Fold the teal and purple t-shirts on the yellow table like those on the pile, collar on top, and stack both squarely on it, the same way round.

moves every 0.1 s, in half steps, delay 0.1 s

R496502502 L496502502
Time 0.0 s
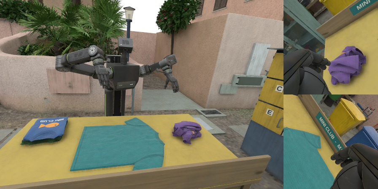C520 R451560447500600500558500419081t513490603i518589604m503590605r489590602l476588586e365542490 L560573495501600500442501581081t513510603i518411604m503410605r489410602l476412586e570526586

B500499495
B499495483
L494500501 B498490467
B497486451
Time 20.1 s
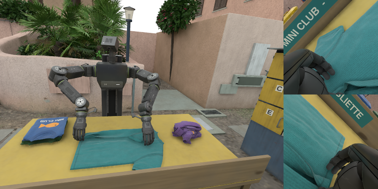C520 R425634420501600493521493402034t513516604i518562605m504563605r489563602l477565591e362559482 L517634418502600494479507598034t513484604i517437605m503437605r489437602l477435591e531564511

R510502456490500497500 L508500462490500497500
R508498462491500498500 L507498469491500498500
R506490471 L505490478
R505480478 L503482484
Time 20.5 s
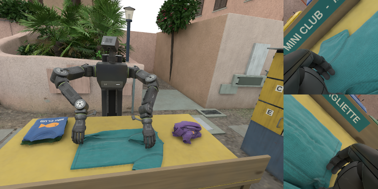C520 R427635413503599488520487403034t513516604i518562605m504563605r489563602l477565591e366561481 L519634412503599488479512597034t513484604i517437605m503437605r489437602l477435591e527567509

R504472485 L500472490
R503464487 L501466493e493480496
R502460491 L501460496e497476497
R502458494 L501458498e500470497
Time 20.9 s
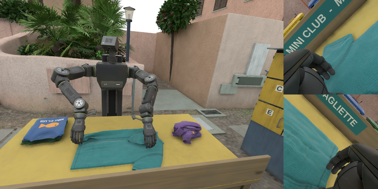C520 R428631409503599486520486403034t513516604i518562605m504563605r489563602l477565591e367560481 L519631409503599487479514597034t513484604i517437605m503437605r489437602l477435591e525566508

R501460498 L500460500e500476500
R501462498 L500462500
R500474500 L499474502
hold
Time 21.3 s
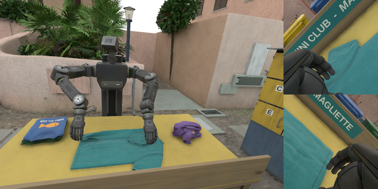C520 R428624408503599486520486403034t513516604i518562605m504563605r489563602l477565591e367556481 L519624408503599487479514597034t513484604i517437605m503437605r489437602l477435591e526562508

hold
hold
hold
B503500500
B510500500
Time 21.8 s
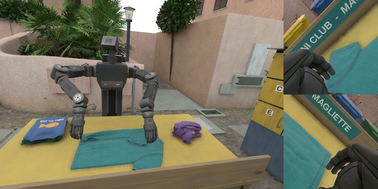C520 R428622408503599486520486403034t513516604i518562605m504563605r489563602l477565591e367555481 L519622408503599487479514597034t513484604i517437605m503437605r489437602l477435591e526561508

L500502503 B521500500
B533500500
B542501500
B547501500
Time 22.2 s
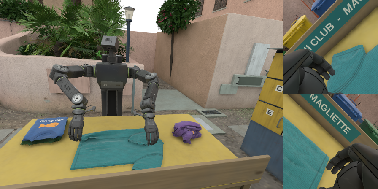C520 R429622401503599486520486403034t513516604i518562605m504563605r489563602l477565591e368555474 L521622402503599486479514597034t513484604i517437605m503437605r489437602l477435591e527562501

B548500500
B546500500
B542500500
B535501499
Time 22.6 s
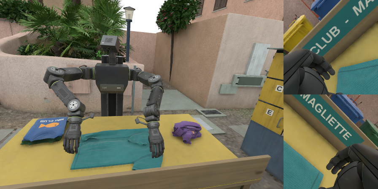C520 R434623380503599486521486403034t513516604i518562605m504563605r489563602l477565591e372555454 L525623381503599487479513597034t513484604i517437605m503437605r489437602l477435591e532561482

B526500499
L489470545 B513500500
R497490526 L485486537
R497504513 L470506530
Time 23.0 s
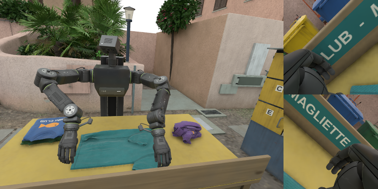C520 R436622369504599486520485403034t513516604i518562605m504563605r489563602l477565591e370552445 L531621368504599486478515596034t513484604i517437605m503437605r489437602l477435591e539556474

R499510507 L474510522
R498510506
R499506507502500501500 L489504517503502500500
hold
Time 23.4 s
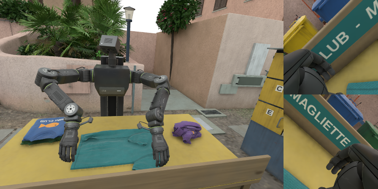C520 R436622370503599486520486403034t513516604i518562605m504563605r489563602l477565591e370553445 L528622370503599486479514597034t513484604i517437605m503437605r489437602l477435591e539556474

R497502510 L490500518
L488502518
L486504517
hold
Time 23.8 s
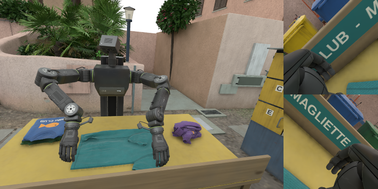C520 R436622370503599486520486403034t513516604i518562605m504563605r489563602l477565591e370552445 L528622371503599487479514597034t513484604i517437605m503437605r489437602l477435591e539556474

hold
L490502515
hold
R498504509502500501500 L492502516
R498514519506500502500 L486512520507502501500
R499526530515500504500 L481526523513502503500
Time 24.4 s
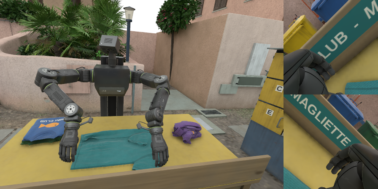C520 R436623371503599487520486403034t513516604i518562605m504563605r489563602l477565591e370552445 L527623371503599487479513597034t513484604i517437605m503437605r489437602l477435591e539556474

R499536538519500505500 L474536525520504504500
R499538538522500505500 L471540525520504504500
R499528530 L474530525516504503500
R498516522510500503500
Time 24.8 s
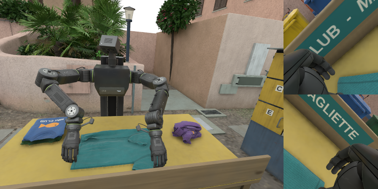C520 R436628376501600496521496402034t513516604i518562605m504563605r489563602l477565591e371553445 L526628372501600497479503598034t513484604i517437605m503437605r489437602l477435591e536560472

hold
hold
hold
hold
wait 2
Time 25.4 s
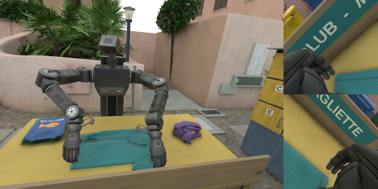C520 R436628376500600499521499402034t513516604i518562605m504563605r489563602l477565591e371553445 L526629373500600498479502598034t513484604i517437605m503437605r489437602l477435591e536560472

R498512506 L478510518
R496520507 L478520518
R496532507 L478530518
R495536509500498500500 L478536518
R497536510 L478536518
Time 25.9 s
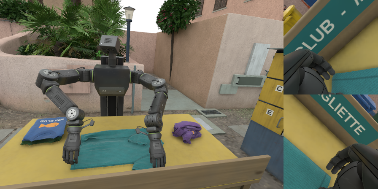C520 R436631376500600499521499402034t513516604i518562605m504563605r489563602l477565591e372554444 L525631373500600499479502598034t513484604i517437605m503437605r489437602l477435591e535561472

R497534510 L479532516
R497524510 L479522519
L479512519
hold
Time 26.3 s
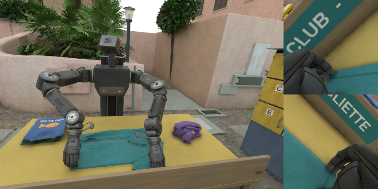C520 R435636377501600498522498402034t513516604i518562605m504563605r489563602l477565591e372558444 L525636372501600498479502598034t513484604i517437605m503437605r489437602l477435591e534565471

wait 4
L477502522
hold
hold
hold
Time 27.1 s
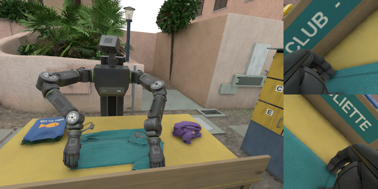C520 R435636377501600498522498402034t513516604i518562605m504563605r489563602l477565591e372558444 L525636372501600498479502598034t513484604i517437605m503437605r489437602l477435591e534565471

R499504507 L478502521
R499506507 L478504521
R498508509 L478506521
R496510507 L478508521
R496510507 L478508521502504501500
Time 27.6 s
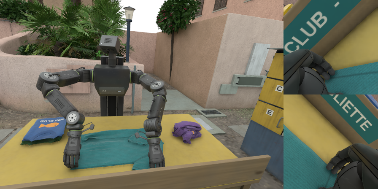C520 R435637377501600498522498402034t513516604i518562605m504563605r489563602l477565591e372558444 L525637372501600498479502598034t513484604i517437605m503437605r489437602l477435591e533566471

R496512507 L478508521
L478510521
R498510506
Rt500499501
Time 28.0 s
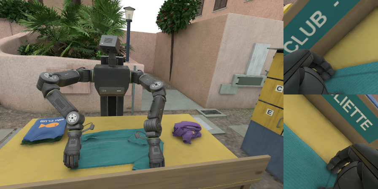C520 R435637377501600498522498402033t513517604i518562605m504563605r489563602l477565591e372558444 L525637372500600499479501598034t512484604i517437605m503437605r489437602l477435591e533566470

L481508520
Li501501501
Lt502501501
hold
Lm501501500
R498510506 Lt503502501
Rt500498500
hold
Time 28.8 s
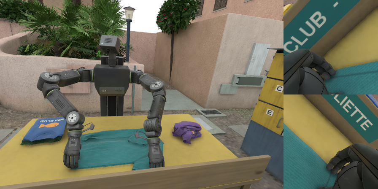C520 R435637377501600499522499402033t512517604i518562605m504563605r489563602l477565591e373558444 L525637372500600499479501598032t512483605i518438606m504438605r489437602l477435591e533566470

R496508507t500505500i500495500m500496500r500495500l500494500 L483508520t501495500i500507499m499504500r500505500l500506500
R497508510t500504500 L484506523
R495508512t500504500m500496500l500494500 L485506524t501494499i500507499m500505500r500505500l500506500
R495508512t500505500i500495500m500496500r500495500l500495500 L485506524t501494499i500505500m500505500r500505500l500505500
R497508513m500496500l500495500 L487506523t501495500m500505500r500505500l500505500
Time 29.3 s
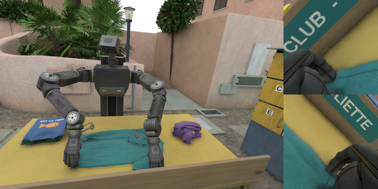C520 R435637378501600499522499402025t513520604i518557605m504558605r489557602l476558592e372558444 L524637373500600499479501598022t512479604i518445605m503443605r489443602l477442592e534566471

R496508515t500504500i500495500m500496500r500495500l500495500 L487506523498502499500i500504500m500505500r500505500l500505500
R496508515t500505500i500495500m500496500r500495500l501495500 L488506524t501496500i500505500m500505500r500505500l500505500
R496508515t500504500i500495500m500496500r500495500l501495500 L488506524t501495500i500505500m500505500r500505500l500505500
R496508515t500504500i500495500m500496500r500495500l500495500 L490506525t501495500i500505500m500505500r500505500l500505500
